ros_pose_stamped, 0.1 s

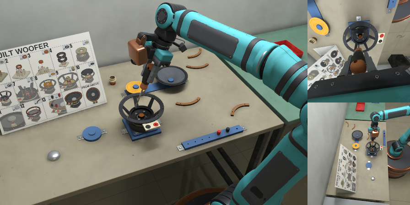R 420 242 232, -6 36 -93, -96 -28 -4, 33. Camera -450 467 901, 72 -21 -66, -25 -97 3
pose: {position: {x: 0.4195, y: 0.2422, z: 0.2324}, orientation: {x: -0.788, y: 0.587, z: 0.134, w: 0.127}}
gripper: {position: 0.0329}

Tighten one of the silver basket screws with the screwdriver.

pose: {position: {x: 0.4176, y: 0.2712, z: 0.2374}, orientation: {x: -0.892, y: 0.448, z: 0.042, w: 0.047}}
gripper: {position: 0.0232}
